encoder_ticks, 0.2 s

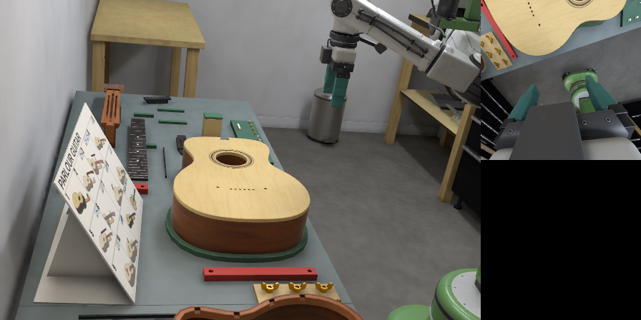R joints -85 81 72 111 -87 -110 -24, 671 213 1210, 0 0 -100, 0 -100 0, 94. Torso joints 572. Base. Camera 991 1553 1624, -8 -91 -41, -99 3 12
1082,2967,2869,3307,1054,798,1776,94,572,0,0,2048

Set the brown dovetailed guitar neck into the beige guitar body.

1132,2964,2866,3348,1041,792,1684,94,572,0,0,2048
